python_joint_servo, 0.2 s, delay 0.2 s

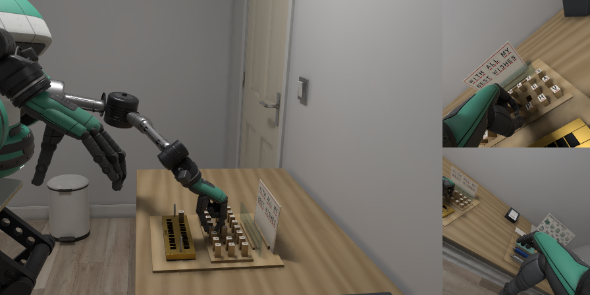R joints -35 70 87 117 90 -98 7, 338 -480 339, 0 0 -100, 100 0 0, 96, tips 15 -12 123, 21 106 124, 4 106 125, -13 107 122, -28 104 102. L joints 87 15 -95 81 44 -70 80, 593 -23 49, 0 -1 -100, -100 -7 0, 2, tips 15 -34 124, 16 -58 125, 7 -44 72, -10 -40 64, -21 -39 57. Torso joints 239. Base. Camera 470 -1180 579, 11 96 -26, 99 -11 4
right.servo_j([-0.613, 1.221, 1.519, 2.043, 1.570, -1.706, 0.124])
right.gripper.move(0.096)
right.move_thumb(0.015, -0.012, 0.123)
right.move_index(0.021, 0.106, 0.124)
right.move_middle(0.004, 0.106, 0.125)
right.move_ring(-0.013, 0.107, 0.122)
right.move_little(-0.028, 0.104, 0.102)
left.servo_j([1.520, 0.269, -1.664, 1.409, 0.774, -1.228, 1.400])
left.gripper.move(0.002)
left.move_thumb(0.015, -0.034, 0.124)
left.move_index(0.016, -0.058, 0.125)
left.move_middle(0.007, -0.044, 0.072)
left.move_ring(-0.010, -0.040, 0.064)
left.move_little(-0.021, -0.039, 0.057)
torso.move(0.239)
base.move(0.000, 0.000, 0.000)

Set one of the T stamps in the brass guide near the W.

right.servo_j([-0.613, 1.221, 1.520, 2.044, 1.570, -1.706, 0.125])
left.servo_j([1.547, 0.314, -1.642, 1.464, 0.809, -1.211, 1.317])
left.gripper.move(0.000)
left.move_thumb(0.016, -0.044, 0.120)
left.move_index(0.018, -0.049, 0.122)
left.move_middle(0.007, -0.044, 0.067)
left.move_ring(-0.010, -0.040, 0.059)
left.move_little(-0.020, -0.039, 0.055)
